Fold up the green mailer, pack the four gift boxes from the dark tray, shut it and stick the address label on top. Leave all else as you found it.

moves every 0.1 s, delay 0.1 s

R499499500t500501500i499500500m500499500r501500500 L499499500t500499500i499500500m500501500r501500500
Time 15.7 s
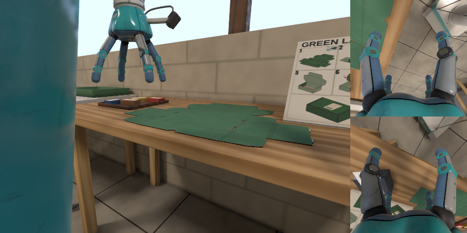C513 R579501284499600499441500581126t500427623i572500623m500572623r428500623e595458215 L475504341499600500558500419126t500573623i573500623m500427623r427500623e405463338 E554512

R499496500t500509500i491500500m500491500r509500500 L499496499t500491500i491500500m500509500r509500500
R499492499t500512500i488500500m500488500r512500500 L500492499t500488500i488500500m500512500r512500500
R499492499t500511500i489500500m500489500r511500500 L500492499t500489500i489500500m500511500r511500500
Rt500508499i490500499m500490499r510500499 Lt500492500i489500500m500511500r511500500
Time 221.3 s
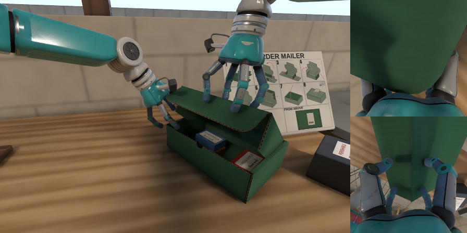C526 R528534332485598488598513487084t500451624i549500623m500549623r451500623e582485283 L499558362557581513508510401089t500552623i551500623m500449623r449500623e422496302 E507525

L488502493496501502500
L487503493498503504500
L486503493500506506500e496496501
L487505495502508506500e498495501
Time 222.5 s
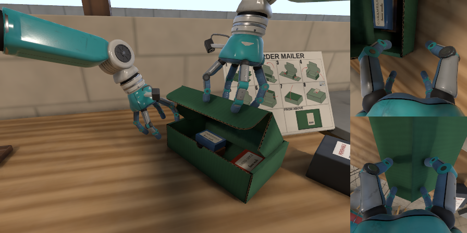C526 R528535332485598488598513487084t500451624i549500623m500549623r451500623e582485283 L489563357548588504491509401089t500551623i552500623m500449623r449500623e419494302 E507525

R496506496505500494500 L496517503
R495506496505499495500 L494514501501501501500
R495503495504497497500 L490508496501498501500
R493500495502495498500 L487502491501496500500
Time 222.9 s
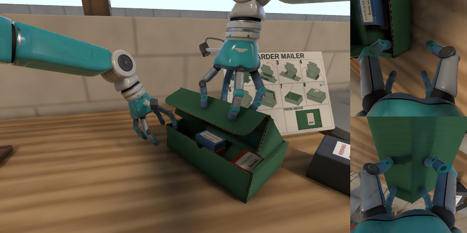C526 R527537331493600495599506489085t500451624i549500623m500549623r451500623e581485283 L487570359545589503486511401089t500552623i552500623m500449623r449500623e422499301 E507525

R491499494500494499500 L484498486500495500500
R489499492500492500500 L482498482500494500500i499500500
R489499491500491501500 L481499478500493500500
R488499490500490501500 L480499475500493500500e466487493
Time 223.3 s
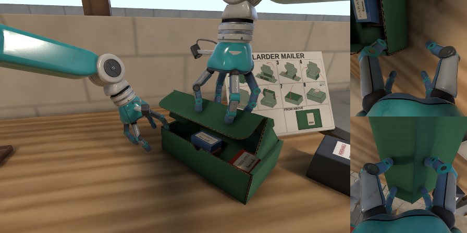C526 R523538329495600496600504498086t500451624i549500623m500550623r451500623e580485284 L481571353544589507494511401089t500551623i553500623m500449623r449500623e410497300 E507525

R487499488500489500500m500499500 L479499472500492500500e467483492
R486498487500488500500 L480498470500491500500i498500501
R487498487500488500500m500498500 L480499468500491500500i497500501
R487499485500488500500 L481499467500491500500
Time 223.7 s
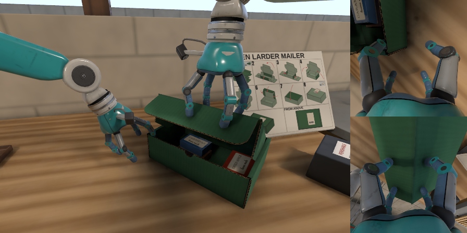C526 R518537325496600495599505515086t500451624i549500623m500550623r451500623e577485284 L472571342543589513506511401089t500551623i553500623m500449623r449500623e396490296 E507525

R488499484500488500500 L483499465500491500500i497500500
R489499484500487500500m500498500 L484499464499491500500
R490499484500488500500 L486499464499491500500
R490499484500488500500 L488499465500491500500i498500500
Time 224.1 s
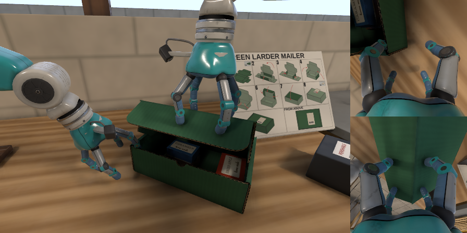C526 R512537319497600494594505533085t500451624i549500623m500550623r451500623e575485284 L464571327541589518520511403089t500551623i552500623m500449623r449500623e385486291 E507525

R491499485500489500500m500498500e496498501 L490499466500491500500
R492499485500490500500e499498500 L492499468500492500500
R494499486499491500500e499500500 L494500471500493500500
R495499487499491500500e499501500 L495500473500494500500
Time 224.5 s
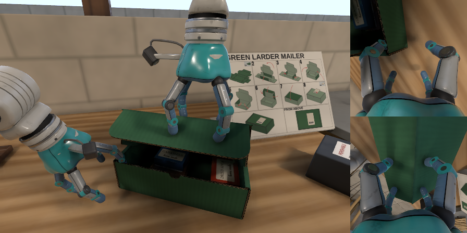C526 R509537312498600494587504549085t500451624i549500623m500549623r451500623e574485285 L459571313538589524532511406089t500552623i551500623m500449623r449500623e376489284 E507525

R496499489500493500500 L496499477500495500500
R496499490500494501500 L497499482500496500500
L499499490
L500499496500499500500
